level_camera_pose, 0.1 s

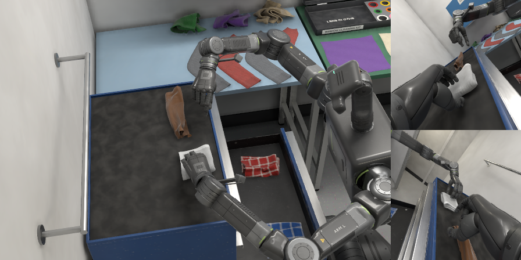R -33 1236 1300, -8 92 -37, -19 -38 -90, 28, tips 15 18 124, 15 76 125, 7 44 75, -10 41 66, -21 39 60. L -68 1297 1075, -14 87 48, 25 50 -83, 44, tips 15 -18 124, 21 -76 126, 4 -76 125, -13 -77 122, -27 -79 109. Base. Camera 2286, -4 72 70, 100 6 0
R492809575492592463481462410028t500500500i500500500m500500500r500500500l500500500 L483824519486587548525550417044t500500500i500500500m500500500r500500500l500500500 B500500500

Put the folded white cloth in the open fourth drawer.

R492809575492593463480462410027 L483824519486587547525549417042t500499500i500503500m500502500r500503500l500502500
